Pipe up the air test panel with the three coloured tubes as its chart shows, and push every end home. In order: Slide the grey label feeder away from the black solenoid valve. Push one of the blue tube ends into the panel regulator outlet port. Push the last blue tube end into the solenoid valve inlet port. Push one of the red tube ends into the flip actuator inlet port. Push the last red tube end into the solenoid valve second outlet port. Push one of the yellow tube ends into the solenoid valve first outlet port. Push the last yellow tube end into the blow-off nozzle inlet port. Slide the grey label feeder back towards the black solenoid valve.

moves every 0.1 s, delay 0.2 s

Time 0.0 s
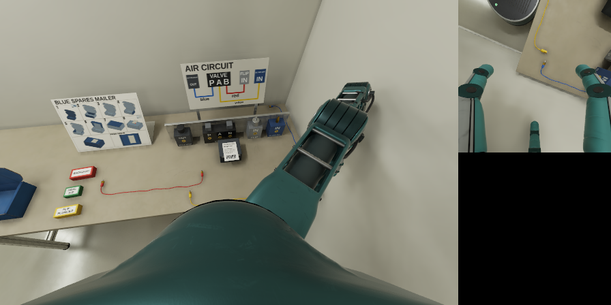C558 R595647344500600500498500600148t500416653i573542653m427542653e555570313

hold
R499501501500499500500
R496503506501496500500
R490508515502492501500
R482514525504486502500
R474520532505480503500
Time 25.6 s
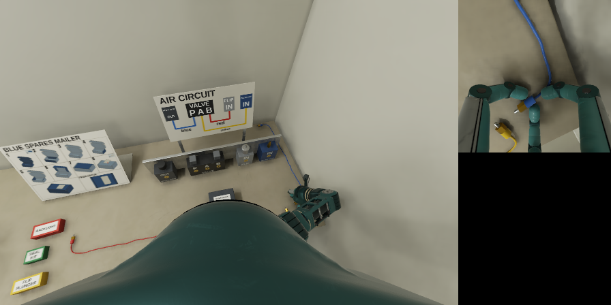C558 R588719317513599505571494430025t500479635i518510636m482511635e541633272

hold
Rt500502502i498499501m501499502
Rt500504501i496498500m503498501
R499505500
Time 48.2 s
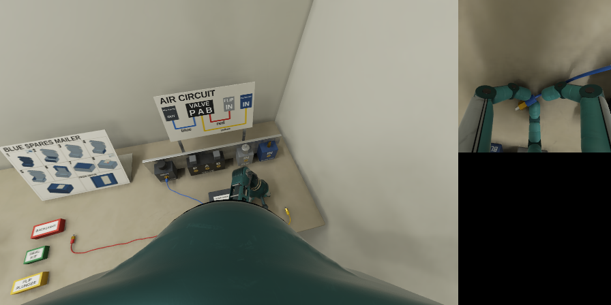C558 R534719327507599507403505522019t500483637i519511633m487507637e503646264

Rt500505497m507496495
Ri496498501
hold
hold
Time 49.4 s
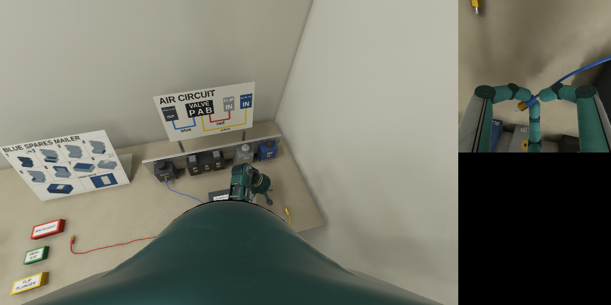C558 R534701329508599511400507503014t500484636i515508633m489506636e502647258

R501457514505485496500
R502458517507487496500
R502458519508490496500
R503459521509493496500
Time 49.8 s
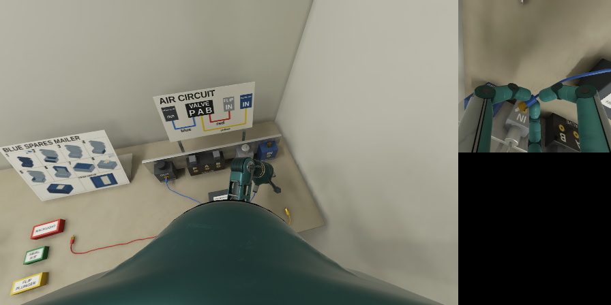C558 R534680336510597522403514480014t500484636i515508633m489506636e502647258

R504460522511495496500
R505460523512496496500
R504461523512497496500
R502463522511498496500
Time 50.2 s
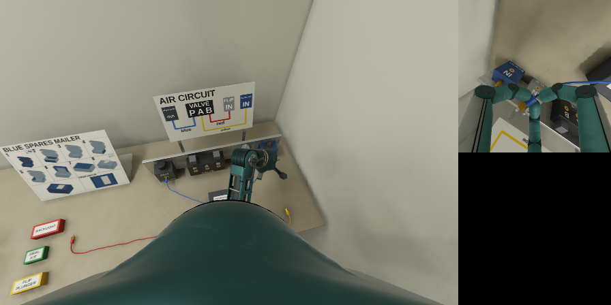C558 R536664345513592536406523476014t500484636i514508633m489506636e503646262

R496471517509498497500
R490481511506496498500
R481496503501494499500
R472510496496493500500
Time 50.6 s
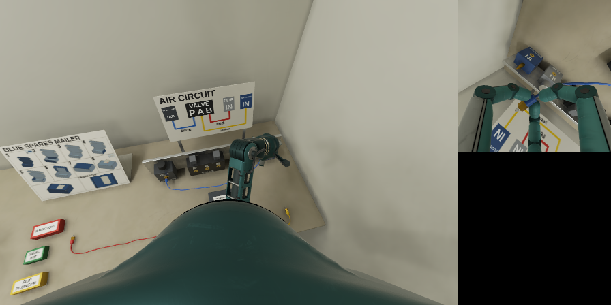C558 R534651353515586548408530475014t500484636i514508633m489506636e503645267

R466520491494492501500
R464525488493491501500
R463526487492491501500
R463525488492491501500
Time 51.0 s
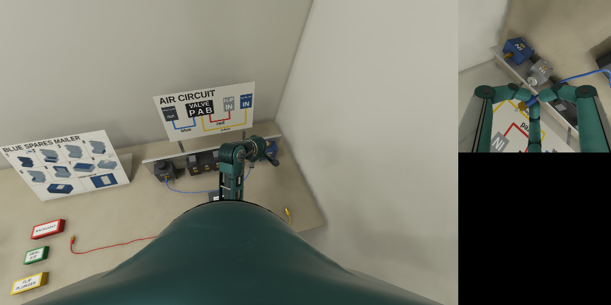C558 R520658349510590543412528462013t500484636i514508633m489506636e500646262

R463525488492491502500
R462525489493492502500
R462526490494492502500
R463526492495493502500
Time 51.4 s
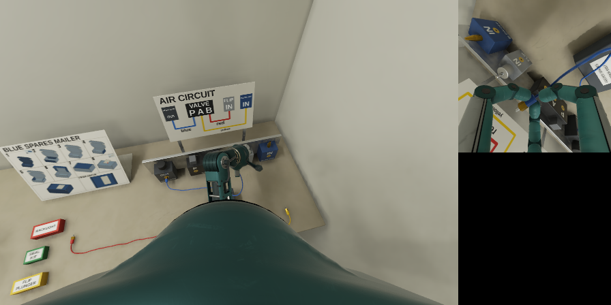C558 R503669344503594533417521448013t500484636i514508633m489506636e498647257

R463525494496494502500
R462525496497495501500
R462526498498495501500
R462526499498496502500
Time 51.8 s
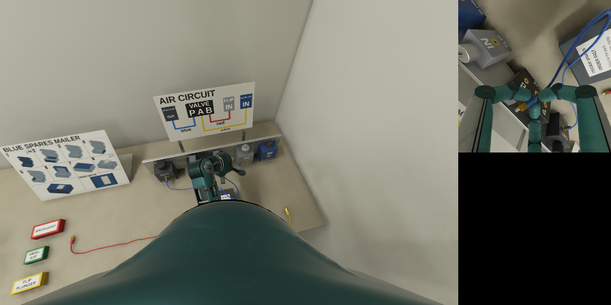C558 R487681341499596528422517440013t500484636i514508633m489506636e497647255

R462526499498496502500
R462526499499496502500t500506498i499499500m507496496
R464527499499496502500
R468528500
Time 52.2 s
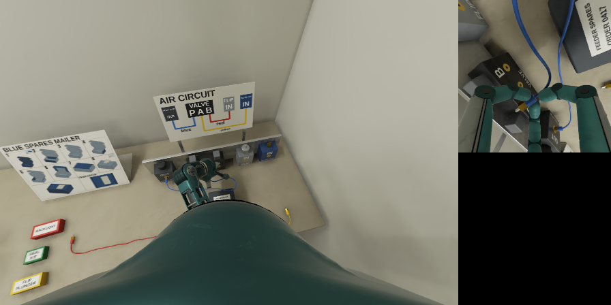C558 R468694340496597525426513434013t500485636i514508633m489506636e493646258

R478530502500498501500
R486530505
R494526506
R497520505499500500500t500507496i499499500m508495495
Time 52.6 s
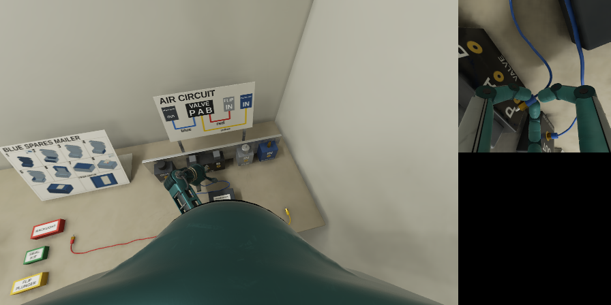C558 R460706341494597524427513432012t500485637i513508633m489506636e489645262

R500513503
R500506502
hold
hold
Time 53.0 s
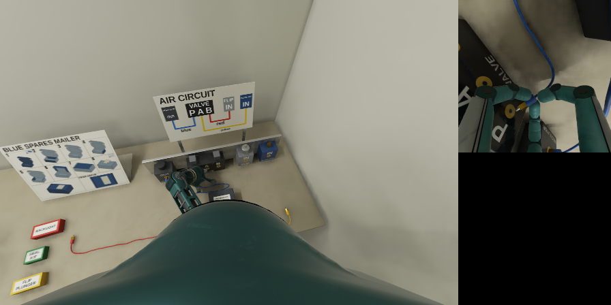C558 R459712342494597523427512432011t500485637i512507633m489506636e487645264

hold
R500501503501500500500
R500502507502500501500
R499501508
R499500507501500500500
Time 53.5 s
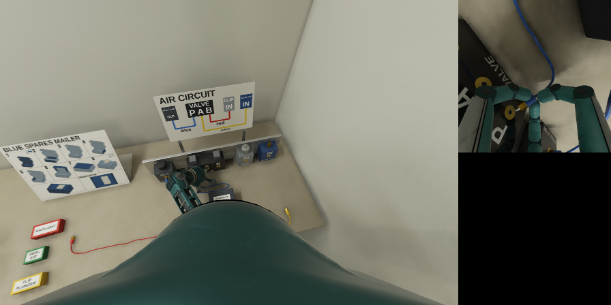C558 R459712343494597524427513432011t500485637i512507633m489506636e487644265

R499499506502500500500
R499498504503500501500
R499496502505500501500
R499494501507500502500
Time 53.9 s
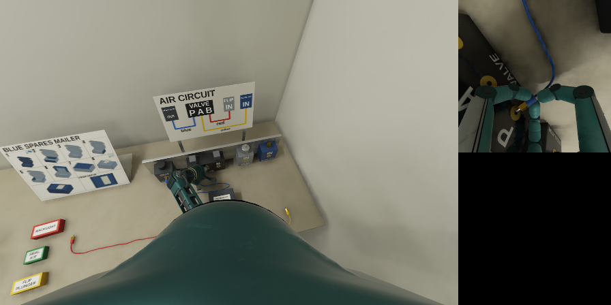C558 R458712346493596527427514433011t500485637i512507633m489506636e487644266

R499492502508500502500
R498491503509500502500
R498492503509500502500
R498493504509500503500
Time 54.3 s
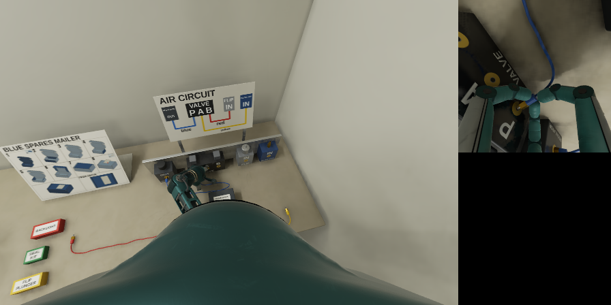C558 R458710346491593536427519434011t500485637i512507633m489506637e489645262

R498494507507500502500
R497495509505500501500i499499500m509495493
R496494511
R496493513
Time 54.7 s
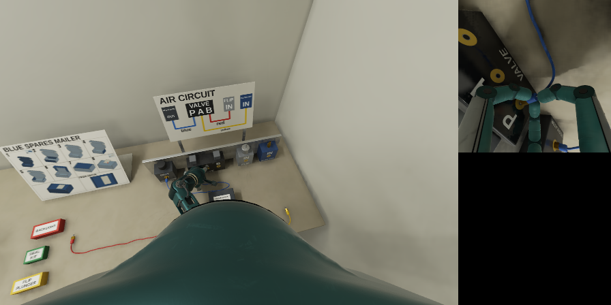C558 R458709347490589545427524436012t500485637i513507632m489506638e491646260

R495492514
R495491515
R495490515
R495489514
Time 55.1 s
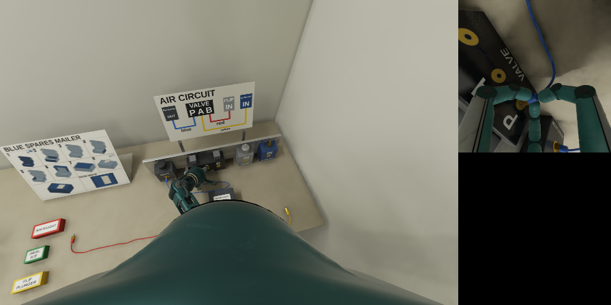C558 R458709348490589545427524436012t500485637i513508632m489506638e490646261

R494488514
R495490513
R497493507
R500499499502501502500
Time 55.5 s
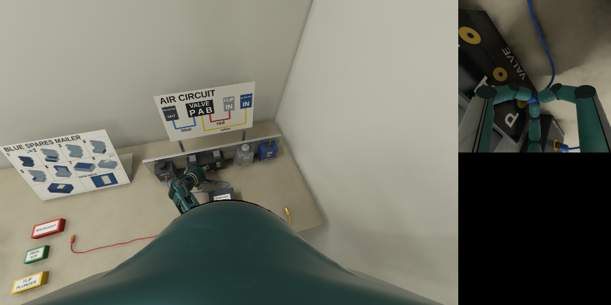C558 R458708349490589545427524436012t500485638i513508631m489506638e490646261

R501500498
hold
hold
Rt500507495i500500502m509495492
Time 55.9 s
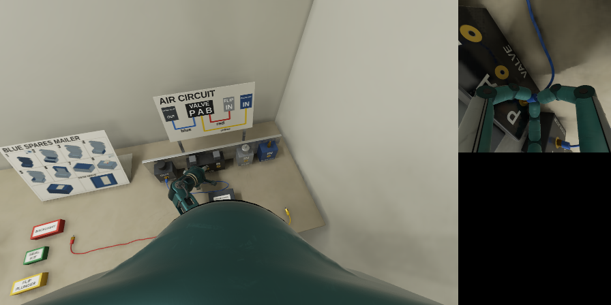C558 R458708347489588546426524437012t500485638i512507631m488507639e491646258

R501498500t500502497i502501504m503498495
R501493498t500496499i505503505m496502497
R501486495499500500500t500494499i506503505m494504497
R502478489498501499500i506503504m494504498
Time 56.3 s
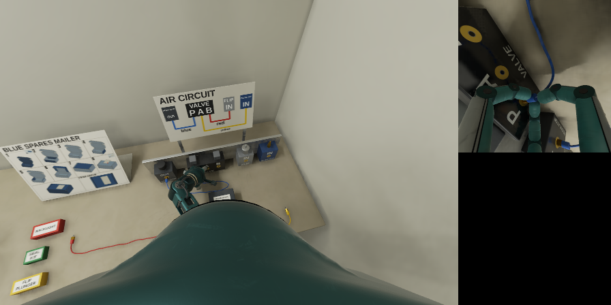C558 R458708347489588546426524437013t500484638i513507632m487507639e491646258

R503471483497501498500i503502502m495503501
R501467475494502497500m498501501
R500467467492502497500
R498475458489501498500
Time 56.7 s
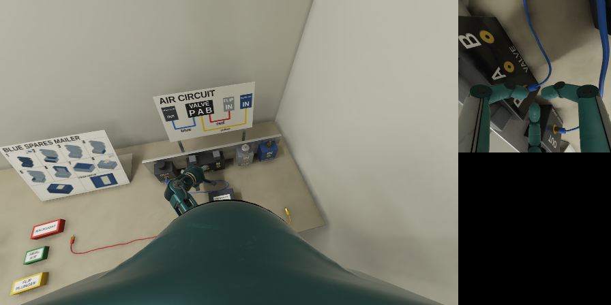C558 R459697341491590543426523437026t500479637i519511637m482511636e493647254

R497485450485500498500
R495495447483499498500
R494503447483498498500
R495512449483498498500
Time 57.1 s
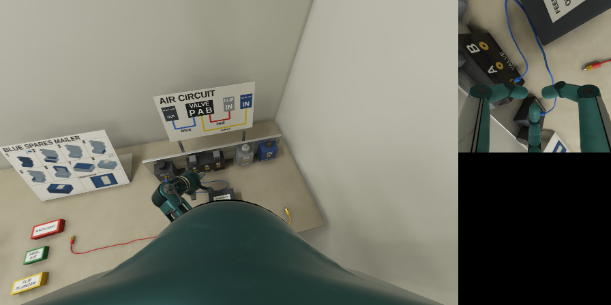C558 R458687319495597524426513434027t500479637i519511637m481511637e496647251

R496519455485498497500
R497522466489499497500
R498520476492500498500
R499511488
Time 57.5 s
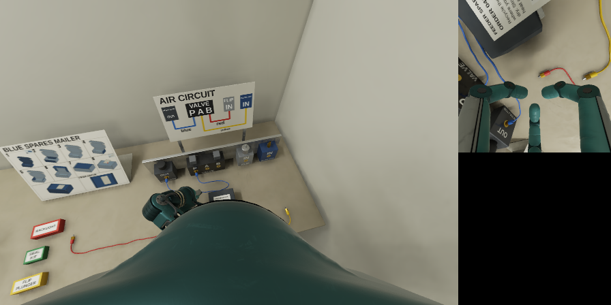C558 R456693301499600506428503431027t500479637i519511637m481511637e498647248

hold
R500501500499500500500
hold
hold
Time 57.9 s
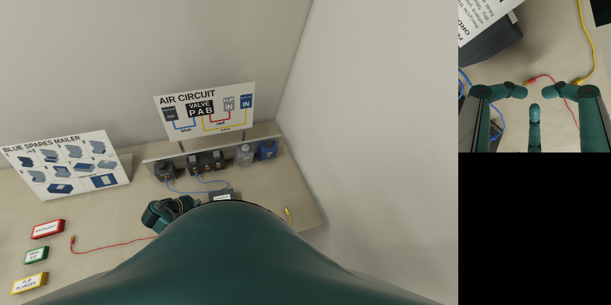C558 R456697296500600501427500431027t500479637i519511637m481511637e499647248

R500499500
R500501500
R499510501502500500500
R498521501504500501500
R497531501505500501500
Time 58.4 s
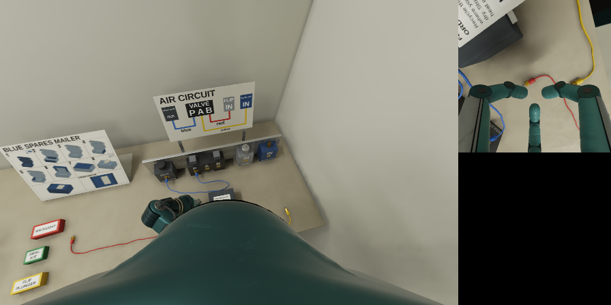C558 R456698296500600501427500431027t500479637i519511637m481511637e499647248

R497538501505500501500
R498535501504500501500
R499527501503500502500
R499518500502500501500
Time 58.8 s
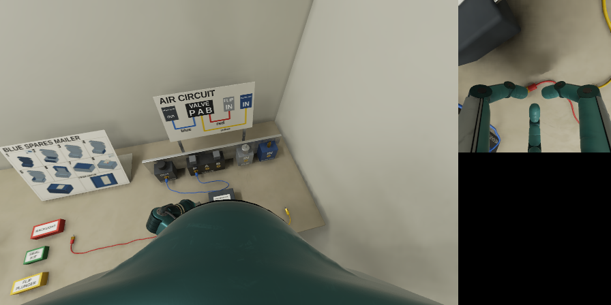C558 R455712297499600507427504431027t500479637i519511637m481511637e499647247

R500512500
R500507501
hold
R499505502i502501505
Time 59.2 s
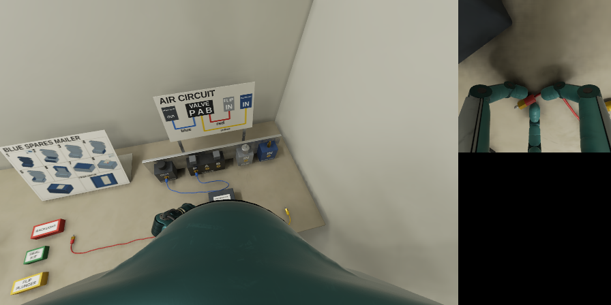C558 R454719297498600509427505431025t500479637i517510633m481511637e498647248

Ri502501506
Rt500504500i504502505m503498500
Rt500506500i504502504m505497500
hold
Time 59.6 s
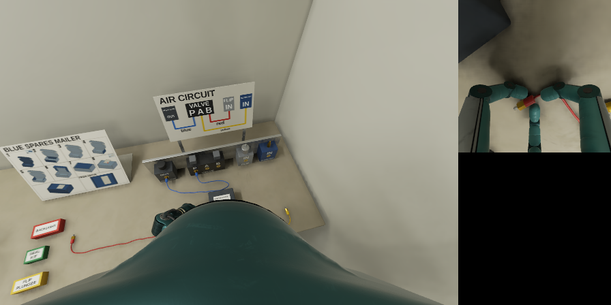C558 R454719297498600509427505431025t500479637i517510633m481511637e498647248

R499505502501501500500t500504500m505497500
Rt500504500m505497500
Rt500500499i502501504m501499499
Rt500502498i499499502m504498497
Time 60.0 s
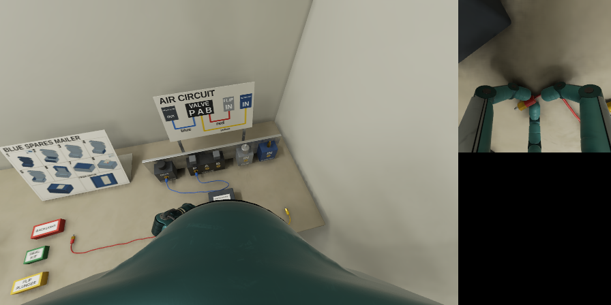C558 R454719297498600510427505432018t500485637i518510632m486508637e498647248

Rt500504497i496498501m507496495
Rt500505497
Ri496498501
R499503502
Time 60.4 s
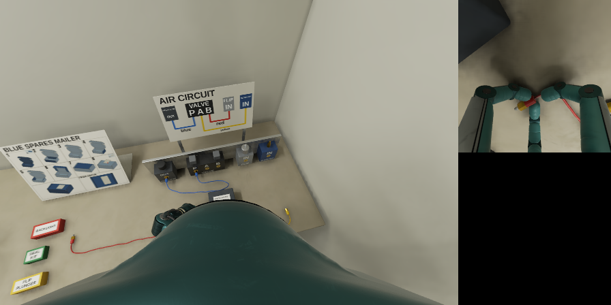C558 R454719297498600510427505432016t500485636i517510631m488507636e498647248

R499498502
R500490502500500500500
R501481506
R503473512
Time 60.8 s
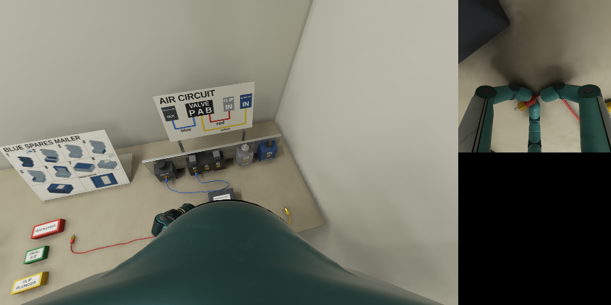C558 R454718297498600510427505432015t500485636i516509633m488507636e499647248

R504468518501501500500
R505466522502501499500t500505498i498499500m507496496
R505467525
R504468527501500500500
